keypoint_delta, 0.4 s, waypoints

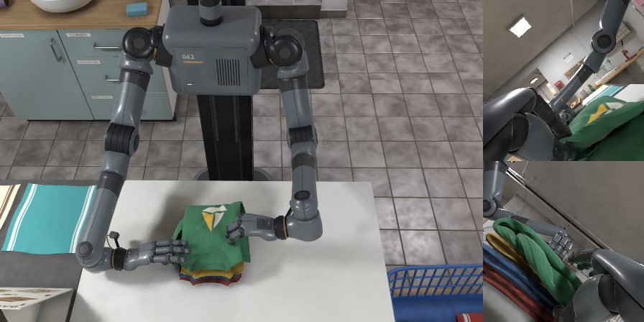R -237 1241 589, 78 62 -1, 62 -78 0, 76, tips 16 37 122, 31 128 111, 6 133 117, -20 129 111. L -59 1174 632, -64 77 1, 77 64 -3, 0, tips 16 -36 125, 24 -52 125, 6 -51 125, -13 -48 121. Base. Camera 1284, -2 80 60, 100 3 0

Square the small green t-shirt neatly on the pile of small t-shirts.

R511486500500501500500501500t500499500i500500500m500500499r500500500 L500500500504503500497497500t507458477i498526487m500513493r500500500 B500500500
